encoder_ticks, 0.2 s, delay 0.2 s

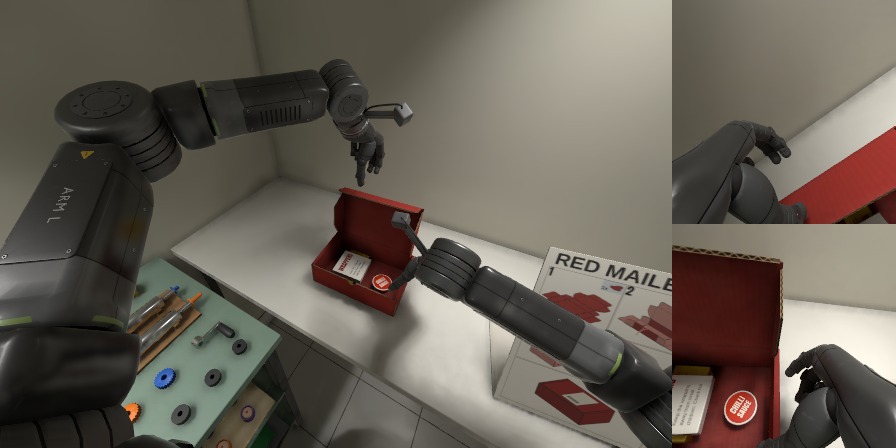R joints 65 19 -72 107 31 -93 112, 490 27 918, 10 43 -90, 89 -45 -12, 55, tips 15 -1 124, 15 95 125, 6 43 74, -9 40 66, -21 39 60. L joints 116 34 -106 81 86 -63 42, 614 169 1089, -2 1 -100, -99 13 2, 54, tips 15 -12 124, 24 -81 125, 6 -82 125, -10 -41 67, -21 -39 60. Torso joints 287. Base. Head 22 38. Camera 95 33 1387, 70 30 -65, 38 -93 -2
2793,2260,1233,3267,2400,994,3324,55,15,-1,124,15,95,125,6,43,74,-9,40,66,-21,39,60,3368,2439,847,2968,3024,1330,2524,54,15,-12,124,24,-81,125,6,-82,125,-10,-41,67,-21,-39,60,287,0,0,2048,2300,2479

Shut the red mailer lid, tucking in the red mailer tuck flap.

2791,2241,1236,3250,2389,979,3349,56,15,-2,124,15,95,125,6,43,75,-9,40,66,-21,39,60,3356,2430,853,2936,3027,1337,2503,54,15,-13,124,24,-81,125,6,-81,125,-10,-41,67,-21,-39,60,287,0,0,2048,2300,2478
